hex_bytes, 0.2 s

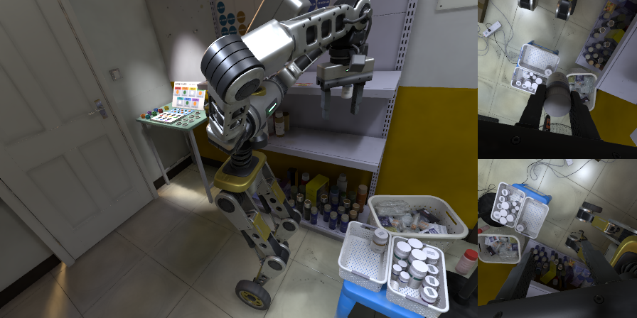R 222 242 543, 0 100 1, -99 0 -11, 64. L 340 246 787, 0 100 0, 41 0 91, 31. Base. Camera 1448, -8 53 84, 99 15 0

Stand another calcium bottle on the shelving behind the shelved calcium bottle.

7FA7FC7FF8008008006BD8018077F6800800800CDD7347F398C
